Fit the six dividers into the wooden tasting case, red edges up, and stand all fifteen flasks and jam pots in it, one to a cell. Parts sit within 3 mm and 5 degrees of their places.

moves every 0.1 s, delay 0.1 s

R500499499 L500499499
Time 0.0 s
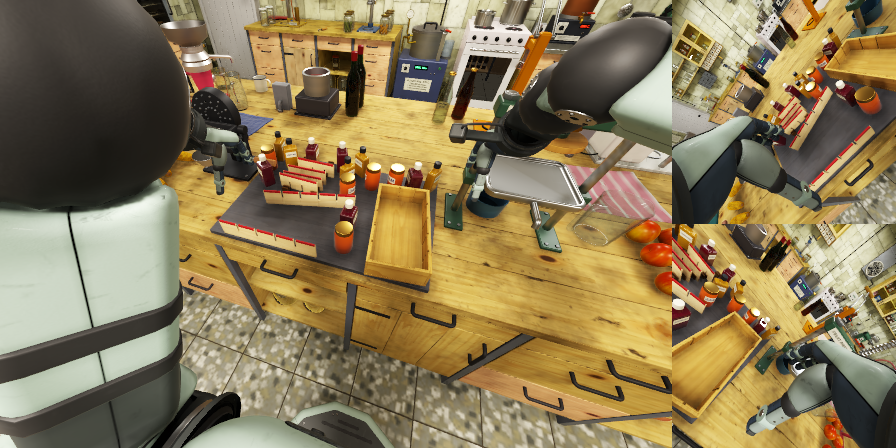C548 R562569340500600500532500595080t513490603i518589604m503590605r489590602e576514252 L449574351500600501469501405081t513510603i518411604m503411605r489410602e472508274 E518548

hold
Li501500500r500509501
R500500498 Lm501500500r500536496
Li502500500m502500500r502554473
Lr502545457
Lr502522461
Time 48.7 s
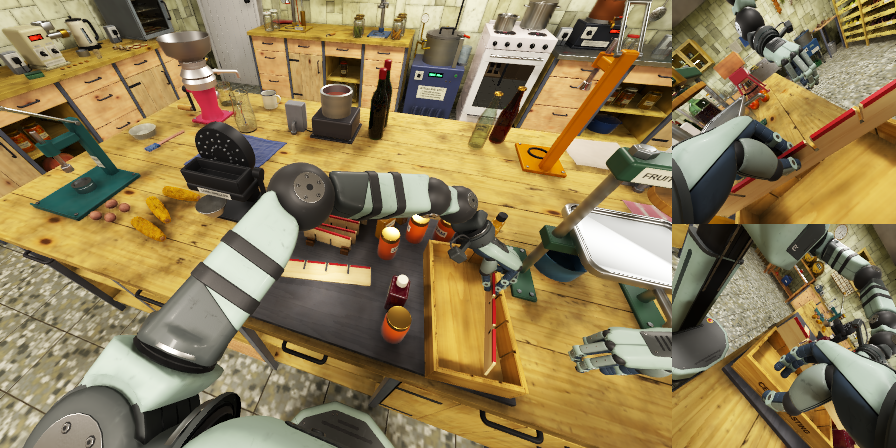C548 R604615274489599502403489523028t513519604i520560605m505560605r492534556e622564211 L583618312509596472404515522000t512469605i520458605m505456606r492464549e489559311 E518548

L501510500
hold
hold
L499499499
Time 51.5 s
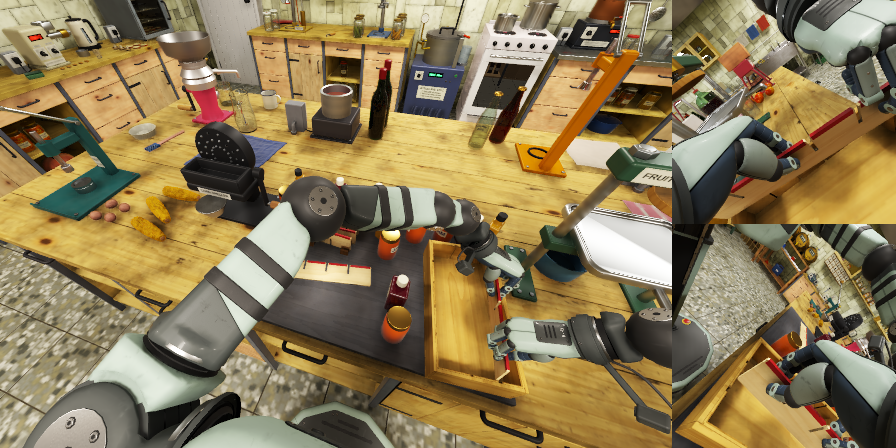C548 R574622281490599503406490533003t513530605i521545606m505546605r492534556e623565211 L584622312510596473403516519000t512468604i520457606m505455605r491463547e490561311 E518548

Rt500503499i499496499m500499499
R499499499t500508497i498495498m500498498r500500498
Rt501512495i498493497m500497497
Rr500500497
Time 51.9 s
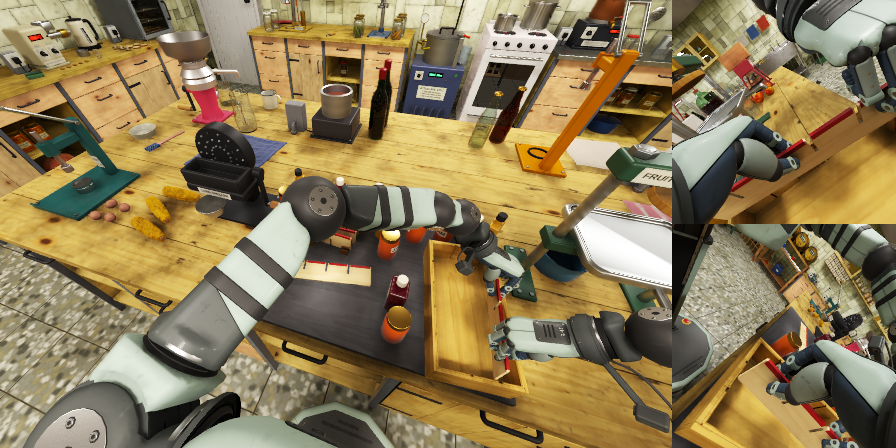C548 R574622281490599503406490533001t513531605i520543606m505544605r492534555e623565211 L584622312510596473403516519000t512468604i520457606m505455605r491463547e490561311 E518548

Rt501512496i498493497m499496498
Rr500500498
R500500499501499501500r500500498 L499499499501499501500
R502500498501497502500r500500498 L499500499501497502500
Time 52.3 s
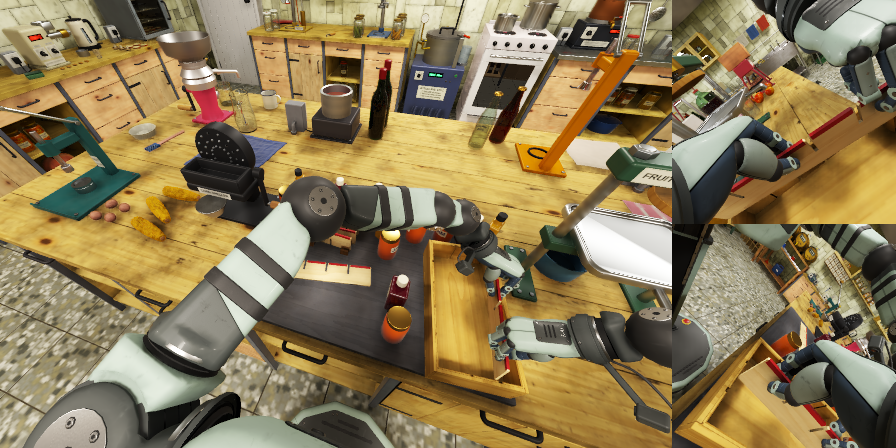C548 R574622281489599503406489532000t513531604i521543606m505544604r492534552e623565211 L584622312510596473403515519000t512468604i520457606m505455606r491463547e490560311 E518548

R505501497502496503500 L500500499502496503500
R506501498502495504500i498492497r500500498 L500500499502495504500
R505501498502495505500 L500500499502495504500
R505501498502495504500 L500500499502495504500
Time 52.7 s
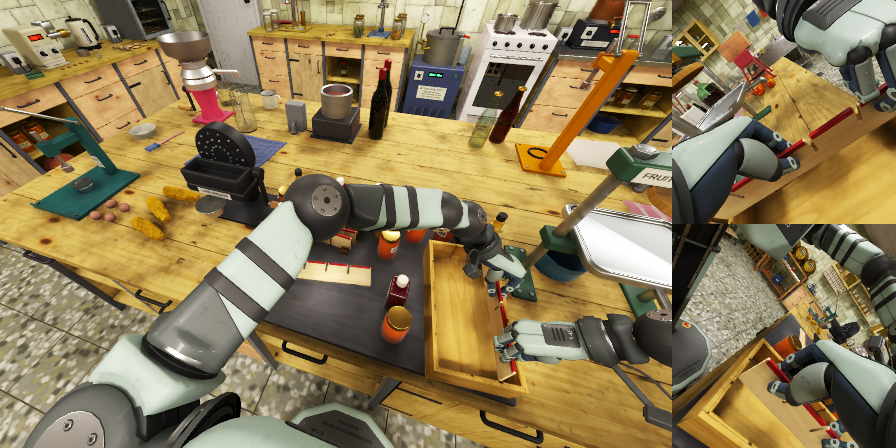C548 R577623280483598505405482525000t513531604i521543606m505544604r492534550e623566210 L585622312506597476401509512000t512468604i520457606m505455606r491463547e491558309 E518548

R503501498502497503500r500501498 L499500499502497503500
hold
hold
hold
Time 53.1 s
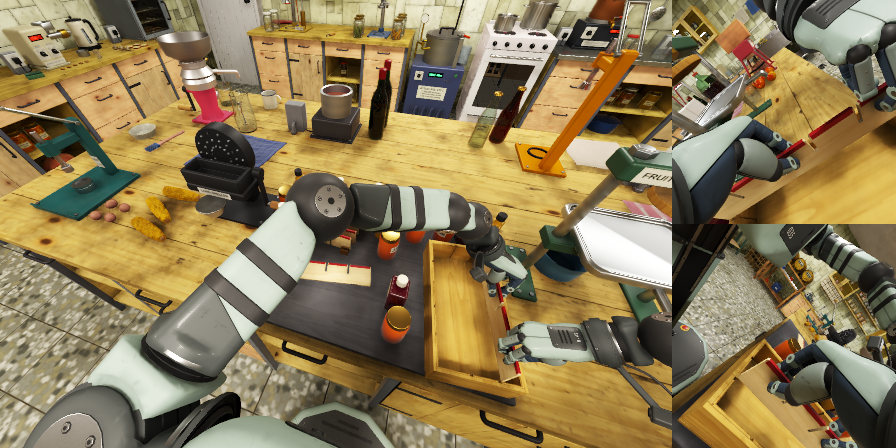C548 R578624280480598506405479522000t513531604i521543606m505544604r492535548e623567210 L585623312504597478401506510000t512468604i520457606m505455606r491463547e492557308 E518548

Rm500496499r500501499
hold
R499500499 L499500499
R499502499500500499500 L499501499500500499500
R499504499 L498503499
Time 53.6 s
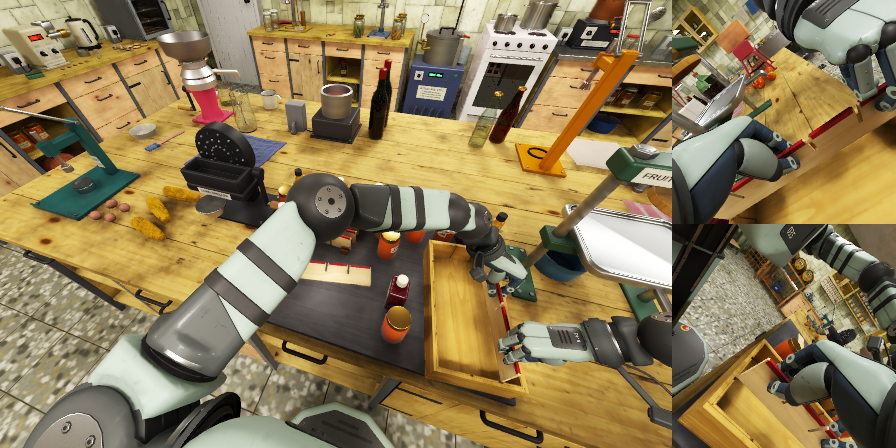C548 R578624280481598506405480522000t513531604i521543606m505544605r492536547e623567210 L585623312505597478401507510000t512468604i520457606m505455606r491463547e492557308 E518548

R498505499 L498504499
R498505500 L498505499
R499504499 L499505499
R499502499
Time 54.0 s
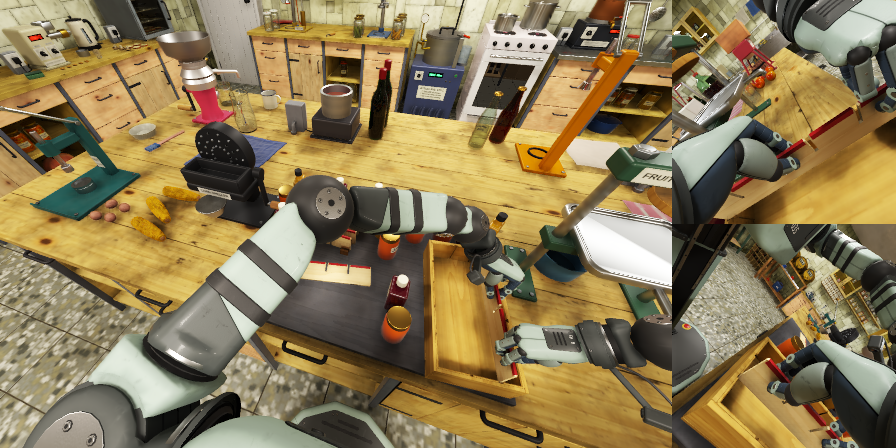C548 R578627280481598506405480522000t513531604i521543606m505544605r492536547e623567210 L585626312505597478401507510000t512468604i520457606m505455606r491463547e492559309 E518548

L498500499
hold
hold
hold
hold
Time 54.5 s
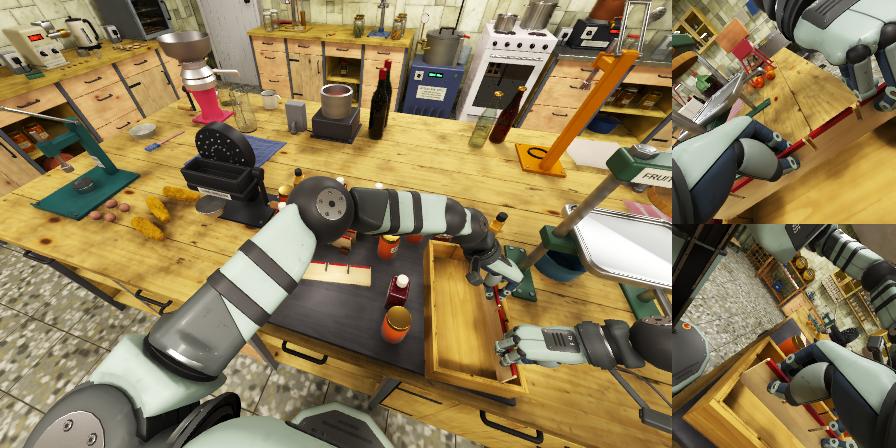C548 R578627280481598506405480523000t513531604i521543606m505544605r492536547e623567210 L585626312505597478401507510000t512468604i520457606m505455606r491463547e492559309 E518548

R499505499 L499505499
R499511499 L499511499
R499515500 L499515499
R499516500 L499516500
